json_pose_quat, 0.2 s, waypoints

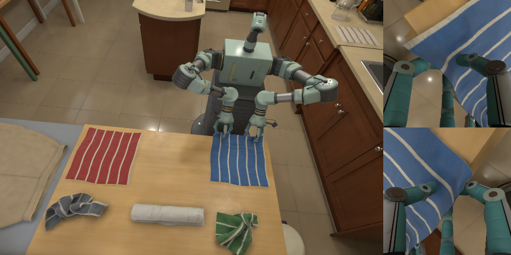R 450 -100 871, 53 0 -85, -85 0 -53, 29, tips 0 -24 145, 19 11 145, -19 12 145. L 452 80 874, 53 0 -85, 85 0 53, 20, tips 0 24 146, 14 -6 143, -14 -7 143. Base. Camera 1107 -300 1848, -58 2 -82, -7 99 7
{"right": {"position": [0.450, -0.100, 0.871], "rotation": [0.194, -0.680, 0.680, -0.193], "gripper": 0.029, "thumb": [0.000, -0.024, 0.145], "index": [0.019, 0.011, 0.145], "middle": [-0.019, 0.012, 0.145]}, "left": {"position": [0.452, 0.080, 0.874], "rotation": [0.197, 0.679, 0.680, 0.197], "gripper": 0.020, "thumb": [0.000, 0.024, 0.146], "index": [0.014, -0.006, 0.143], "middle": [-0.014, -0.007, 0.143]}, "base": [0.000, 0.000, 0.000]}

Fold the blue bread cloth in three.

{"right": {"position": [0.449, -0.099, 0.875], "thumb": [0.000, -0.023, 0.147], "index": [0.019, 0.011, 0.147], "middle": [-0.018, 0.011, 0.146]}, "left": {"position": [0.450, 0.081, 0.874], "rotation": [0.195, 0.679, 0.680, 0.196], "gripper": 0.032, "thumb": [0.000, 0.020, 0.146], "index": [0.022, -0.013, 0.148], "middle": [-0.022, -0.014, 0.148]}}
